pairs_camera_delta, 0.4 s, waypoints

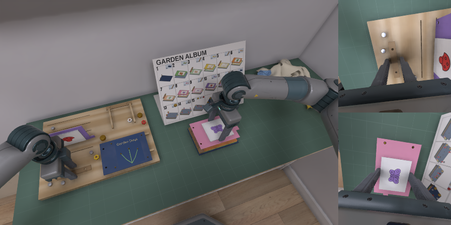R 199 67 760, 0 58 82, -32 -78 54, 89. L -364 222 679, -1 57 82, -33 -78 54, 34. Base. Camera 1522, 1 -57 -82

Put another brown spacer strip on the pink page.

R: position x=+0 y=+4 z=+4 rotation rx=+0.0 ry=-0.2 rz=+0.1 grip=-19 | L: position x=+0 y=+2 z=+3 rotation rx=+0.0 ry=+0.1 rz=+0.0 | base forward=+0 left=+0 turn_left=+0.0
